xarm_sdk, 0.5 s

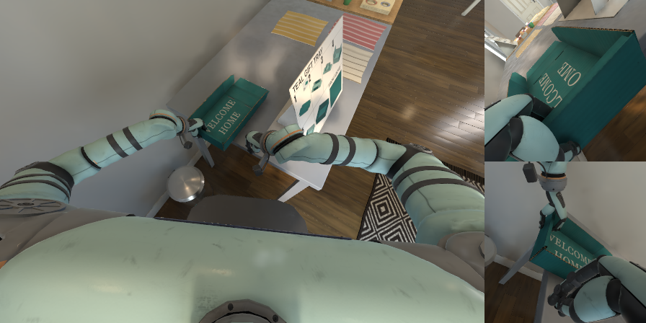R 335 -2 915, -1 1 -100, 78 63 0, 0, tips 12 43 102, 21 40 104, 3 41 105. L 435 218 822, 0 0 -100, -89 46 0, 3, tips 14 -34 102, 17 -49 104, 4 -50 102. Base. Head 6 63. Camera 91 7 1400, 38 4 -92, 10 -100 -1
right.set_servo_cartesian([335.5, -2.0, 914.6, -179.8, -0.5, 128.9])
right.set_gripper_position(0)
right.move_thumb(12.2, 42.9, 101.8)
right.move_index(21.5, 40.0, 104.1)
right.move_middle(3.1, 40.7, 105.2)
left.set_servo_cartesian([434.6, 217.7, 821.7, -179.8, -0.1, -117.4])
left.set_gripper_position(34)
left.move_thumb(13.5, -33.6, 102.2)
left.move_index(17.5, -49.2, 103.8)
left.move_middle(4.2, -49.7, 102.4)
base.move(0.0, 0.0, 0.0)
head.move(5.7, 63.0)

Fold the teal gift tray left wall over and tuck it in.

right.set_servo_cartesian([335.6, -1.9, 914.5, -179.8, -0.5, 128.9])
right.set_gripper_position(4)
right.move_thumb(8.6, 38.9, 102.9)
right.move_index(21.4, 41.6, 105.1)
right.move_middle(3.4, 40.9, 105.2)
left.set_servo_cartesian([457.0, 206.7, 821.8, -179.9, -0.1, -117.4])
left.set_gripper_position(0)
left.move_thumb(20.3, -62.7, 85.1)
left.move_index(16.6, -32.1, 95.7)
left.move_middle(4.1, -38.8, 96.5)
